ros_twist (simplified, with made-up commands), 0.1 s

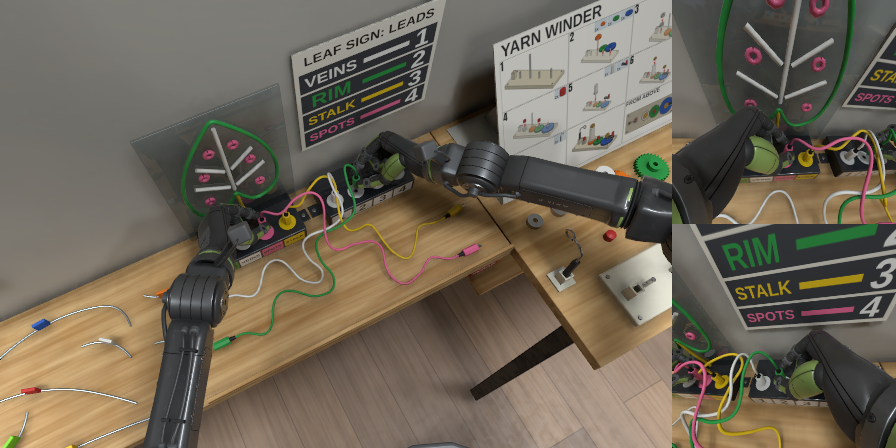R 670 -97 82, 15 70 -70, 98 -20 1, 2, tips 15 35 124, 16 59 125, 7 44 64, -10 42 57, -21 41 52. L 669 93 81, 15 -69 -70, -98 -21 0, 1, tips 15 -35 124, 16 -59 126, 6 -44 65, -10 -43 57, -22 -41 53. Base. Camera 265 149 858, 40 -19 -90, -45 -89 -1

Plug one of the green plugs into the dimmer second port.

right_twist: {linear: {x: -0.002, y: -0.003, z: -0.021}, angular: {x: 0.14, y: 0.05, z: 0.00}}
right_gripper: {position: 0.000}
right_thumb: {thumb_x: 0.000, thumb_y: 0.000, thumb_z: 0.000}
right_index: {index_x: 0.000, index_y: 0.000, index_z: 0.000}
right_middle: {middle_x: 0.000, middle_y: 0.000, middle_z: 0.000}
right_ring: {ring_x: 0.000, ring_y: 0.000, ring_z: 0.000}
right_little: {little_x: 0.000, little_y: 0.000, little_z: 0.000}
left_twist: {linear: {x: -0.006, y: 0.002, z: -0.017}, angular: {x: -0.10, y: -0.07, z: 0.00}}
left_gripper: {position: 0.000}
left_thumb: {thumb_x: 0.000, thumb_y: 0.000, thumb_z: 0.000}
left_index: {index_x: 0.000, index_y: 0.000, index_z: 0.000}
left_middle: {middle_x: 0.000, middle_y: 0.000, middle_z: 0.000}
left_ring: {ring_x: 0.000, ring_y: 0.000, ring_z: 0.000}
left_little: {little_x: 0.000, little_y: 0.000, little_z: 0.000}
cmd_vel: {linear: {x: 0.000, y: 0.000}, angular: {z: 0.00}}
